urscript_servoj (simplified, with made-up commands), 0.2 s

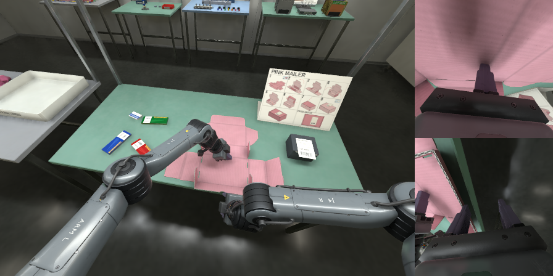R joints 86 27 -108 120 -61 -35 83, 420 -38 50, 37 21 -90, -92 0 -38, 62. L joints 73 2 -87 37 -54 10 35, 659 -41 20, 15 -51 -85, 99 7 13, 0. Torso joints 385. Base. Head 8 52. Camera 235 10 712, 61 8 -79, 14 -99 0
right: servoj([1.4935, 0.4686, -1.8829, 2.0874, -1.0562, -0.6113, 1.4562])
right: rq_move(88)
left: servoj([1.2810, 0.0436, -1.5245, 0.6508, -0.9360, 0.1687, 0.6030])
left: rq_move(255)
set_torso([0.385])
set_base([0.000, 0.000, 0.0000])
set_head([0.1379, 0.9086])

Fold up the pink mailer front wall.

right: servoj([1.4987, 0.4706, -1.9222, 2.0566, -0.9654, -0.7488, 1.3652])
right: rq_move(86)
left: servoj([1.2647, 0.0388, -1.5336, 0.6482, -0.9371, 0.1640, 0.6021])
set_torso([0.384])
set_base([0.000, 0.000, 0.0002])
